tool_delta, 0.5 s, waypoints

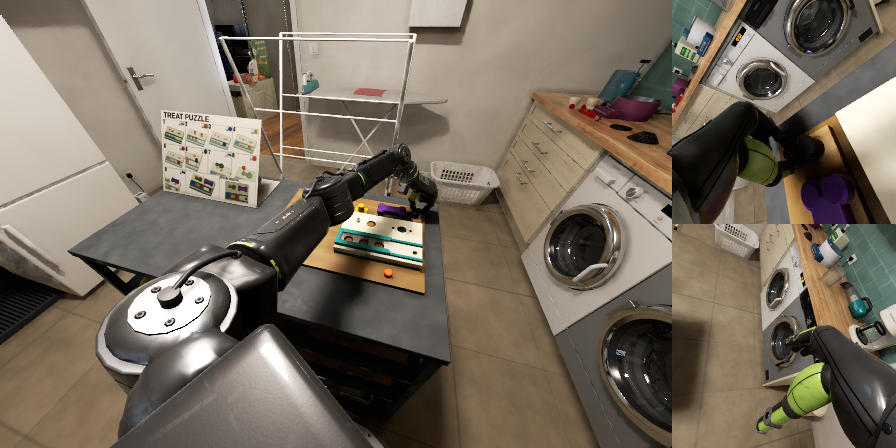R 473 162 -42, 0 100 0, 71 0 71, 96, tips 15 -12 123, 21 106 124, 4 106 125, -13 107 122, -28 104 102. L 285 475 605, 7 98 18, -99 4 14, 6, tips 14 -32 124, 15 -61 125, 7 -44 65, -10 -41 58, -21 -41 53. Base. Head 45 42. Camera 507, 0 67 74, 100 0 0

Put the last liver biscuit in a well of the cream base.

R500500500 L500503465500500500494t502488496i502511497m500499498r499497498l500500499 B500500500 E500500
